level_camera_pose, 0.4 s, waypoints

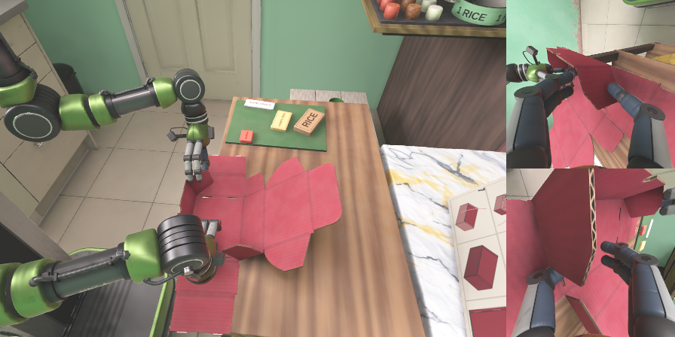R -98 634 340, 7 67 74, 0 -74 67, 25, tips 0 -19 144, 12 23 147, -12 22 146. L -146 603 501, 3 57 -82, 14 81 57, 50, tips 0 34 145, 12 -33 147, -12 -33 147. Base. Camera 663, -1 75 66, 100 1 0
R475659335507567574500426567025t500500500i500500500m500500500 L463651375503557418514581557050t500500500i500500500m500500500 B500500500

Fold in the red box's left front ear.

R475661335507567574500426567062t500463502 L465652362504556418514581556050
